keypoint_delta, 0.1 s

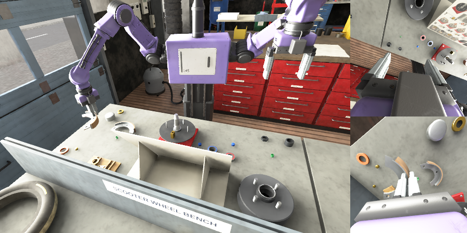R -460 520 785, 0 100 0, 65 0 76, 8. L 331 257 553, 0 100 0, -99 0 15, 94. Base. Camera 672, -4 59 81, 100 7 0

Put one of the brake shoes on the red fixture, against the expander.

R546503493512500502489500497 L499500500 B500500500
